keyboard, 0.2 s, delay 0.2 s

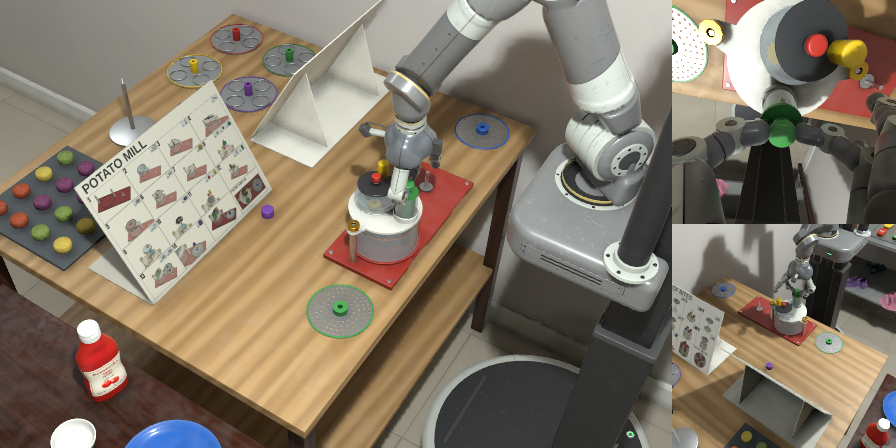R 148 1181 1243, 3 100 6, 39 -7 92, 22, tips 0 -26 158, 30 95 176, 0 20 159, -30 94 176. Camera 1373, 0 72 69, 100 0 0

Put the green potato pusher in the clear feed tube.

> z6 thumb 0 -5 1 middle 0 6 1
